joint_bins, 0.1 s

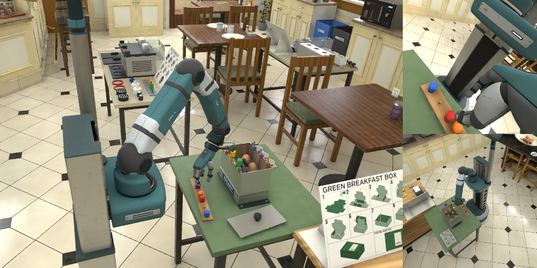R joints -28 41 110 67 -165, 363 137 116, 4 -16 -99, -96 -28 0, 19, tips 15 23 124, 15 70 126, 7 43 74. Torso joints 677. Base. Camera -90 -942 1033, 32 80 -51, 94 -34 5

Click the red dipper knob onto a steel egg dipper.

127 135 127 122 128 51 128 128 128 128 128 128 128 128 128 128 128 128 128
